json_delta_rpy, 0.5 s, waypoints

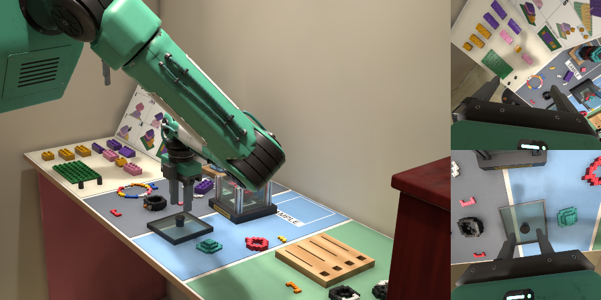R 454 -133 75, -1 0 -100, -27 -96 0, 45. L 659 241 291, 0 0 -100, 29 -96 0, 110. Base. Camera -616 -992 709, 78 53 -34, 57 -82 2

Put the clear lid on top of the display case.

{"right": {"position": {"x": -0.1, "y": 2.6, "z": -45.1}}, "left": {"position": {"x": 0.1, "y": 0.1, "z": -0.1}}, "base": {"forward": 0.1, "left": 0.1, "turn_left": 0.0}}
